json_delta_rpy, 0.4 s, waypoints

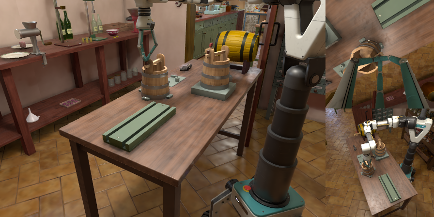R 529 -436 222, 0 0 -100, 96 -28 0, 0, tips 0 -2 198, 3 3 199, -4 3 199. Base. Camera 749 685 517, -24 -86 -45, -96 26 0

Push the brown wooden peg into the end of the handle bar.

{"arm": {"position": {"x": -3.4, "y": 3.7, "z": 29.6}, "rotation": {"roll": 0.0, "pitch": 0.1, "yaw": 0.0}, "grip": 0.43, "thumb": {"thumb_x": 0.0, "thumb_y": 36.8, "thumb_z": -20.2}, "index": {"index_x": -45.1, "index_y": -27.6, "index_z": -31.7}, "middle": {"middle_x": 45.1, "middle_y": -27.3, "middle_z": -31.9}}, "base": {"forward": 0.2, "left": 0.0, "turn_left": 0.0}}
